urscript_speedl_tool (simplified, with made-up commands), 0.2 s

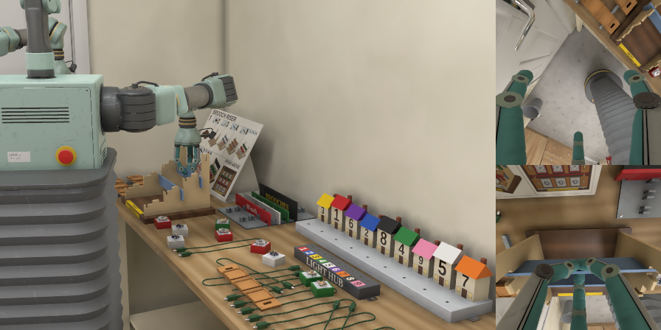R -199 550 2133, 0 100 -1, -9 -1 -100, 0, tips 0 -5 145, 5 2 145, -9 7 146. L -622 326 2112, 0 100 0, 99 0 11, 142, tips 0 82 147, 71 -41 147, -71 -41 147. Base. Camera 666, 0 24 97, 100 -1 0

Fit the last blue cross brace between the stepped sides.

right: speedl(in_tool([0.000, 0.000, 0.000, 0.00, 0.00, 0.00]), a=5)
right: rq_move(251)
right: set_thumb([0.000, -0.140, 0.093])
right: set_index([0.166, 0.090, 0.149])
right: set_middle([-0.176, 0.109, 0.155])
left: speedl(in_tool([0.000, 0.000, 0.000, 0.00, 0.00, 0.00]), a=5)
left: rq_move(0)
left: set_thumb([0.000, 0.000, 0.000])
left: set_index([0.000, 0.000, 0.000])
left: set_middle([0.000, 0.000, 0.000])
set_base([0.000, 0.000, 0.00])
